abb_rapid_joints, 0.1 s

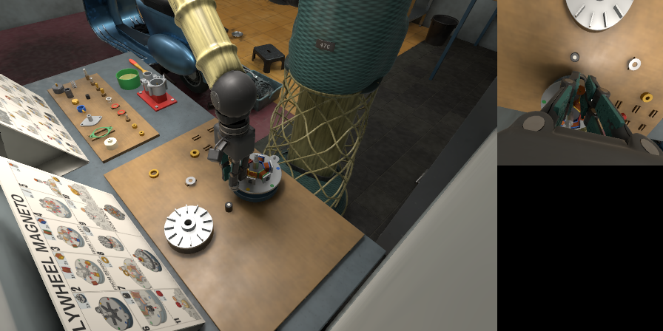R joints 124 19 43 106 -61 -53 82, 707 -35 103, 0 0 -100, -33 -94 0, 13. Torso joints 683. Base. Camera 1115 207 655, -60 -30 -74, -48 88 3
MoveAbsJ [124.4,19.3,43.0,105.7,-61.4,-52.7,82.3], vmax, fine, tool0;
g_MoveTo 13.2;
Set_torso [682.5];
Set_base [0.0,0.0,0.0];

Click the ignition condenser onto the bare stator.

MoveAbsJ [124.2,19.2,42.8,105.7,-61.5,-52.5,82.3], vmax, fine, tool0;
g_MoveTo 0.1;
